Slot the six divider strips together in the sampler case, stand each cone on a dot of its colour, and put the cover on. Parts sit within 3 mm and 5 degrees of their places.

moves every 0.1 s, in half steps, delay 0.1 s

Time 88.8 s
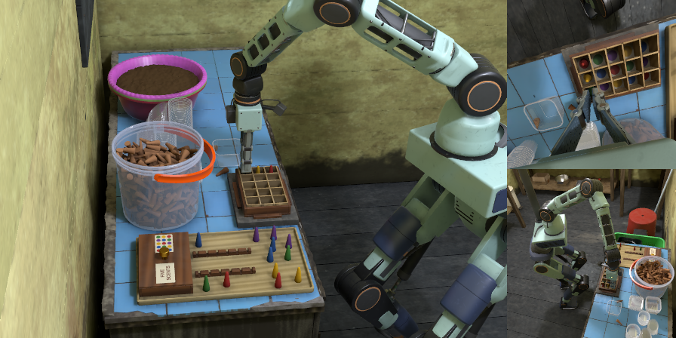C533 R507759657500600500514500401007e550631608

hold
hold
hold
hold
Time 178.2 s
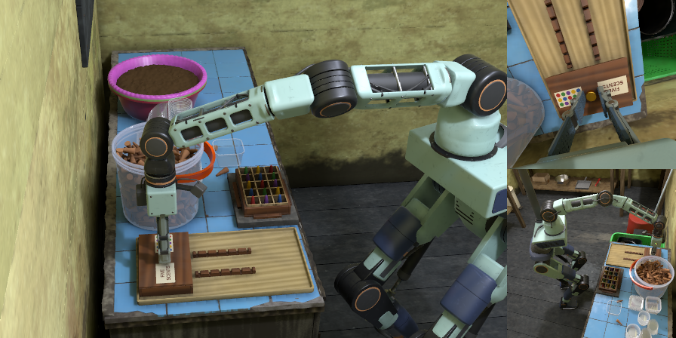C533 R461762573500600500513500401024e545665575

hold
hold
R500498500
R498486500
R500468500
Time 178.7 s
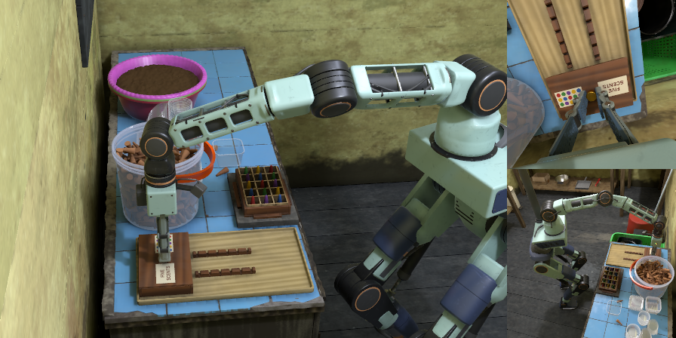C533 R461762573500600500513500401021e545664575

R512444502
R528432504e526434476
R556434506e546414462
R582450510
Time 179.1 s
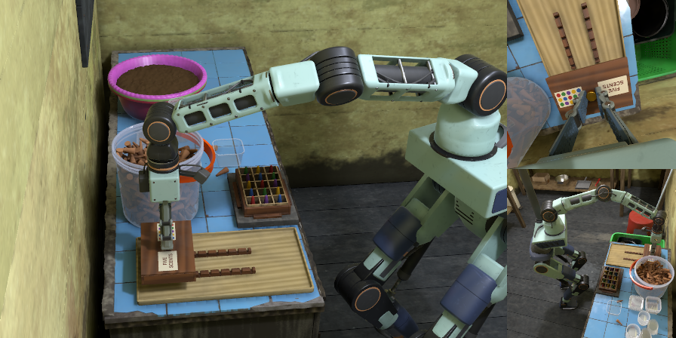C533 R464751574499600500513500401021e549655572

R600470514
R608488516
R608498514
R606498514e558438484
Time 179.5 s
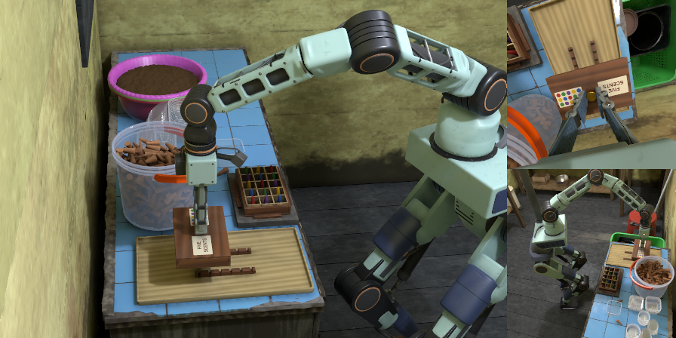C533 R484745576499600499513500401021e563634565

R606498518502498498500e556444490
R602500526e552446502
R594500544e540452518
R582498562e526456530
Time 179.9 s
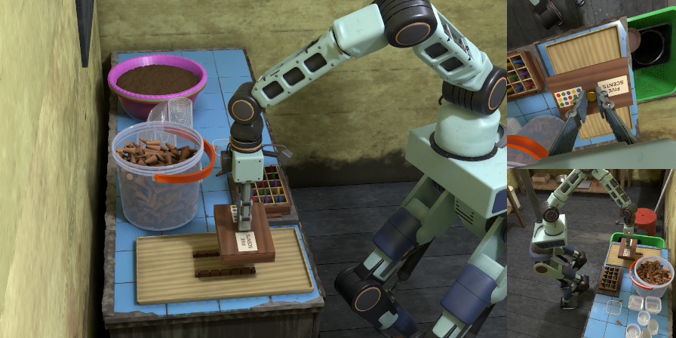C533 R507745580498600500514500401021e575620564

R562498580e508466540
R538498594e490480546
R514500604500500498500e474494548
R496500608
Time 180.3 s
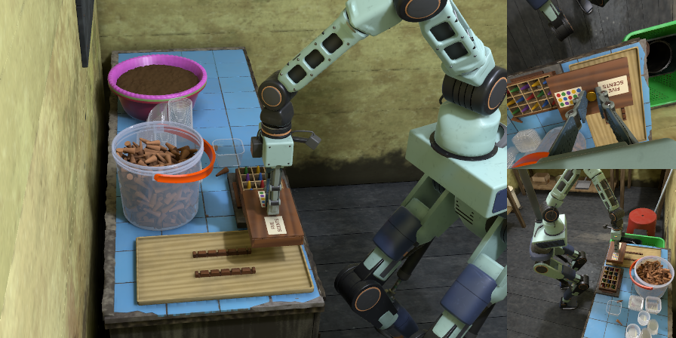C533 R521745597499600500514500401021e578612572

R488500606
R486500606
R486500604502498500500
R486500596
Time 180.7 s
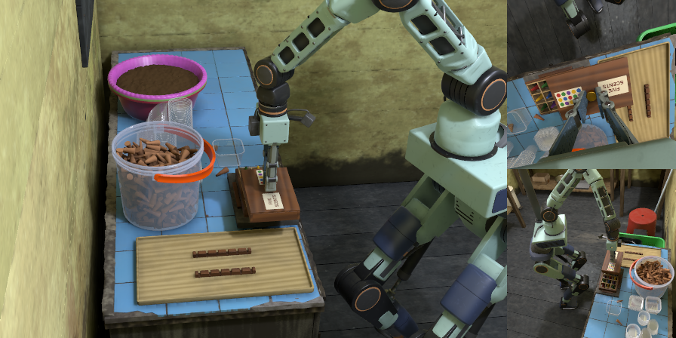C533 R520745620500600499514499401021e570613584

R488502582e472516538
R490504568e474518530
R494512542
R498520522
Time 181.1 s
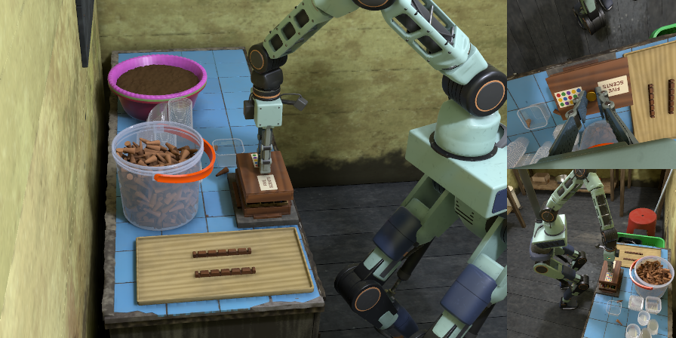C533 R517745639500600500515500401021e564616594

R498518508
R500512502
R500508500
hold
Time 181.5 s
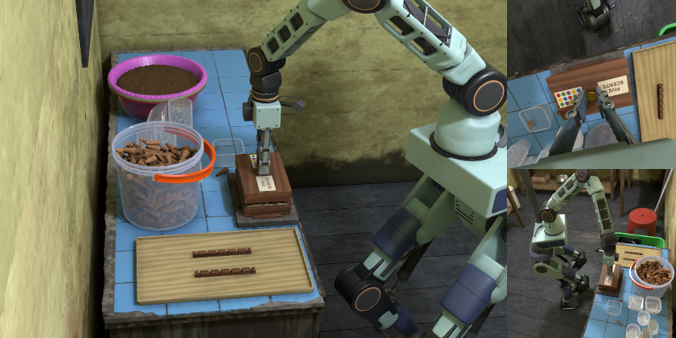C533 R517749642500600500515500401021e561618596

hold
R500500498
hold
hold
hold
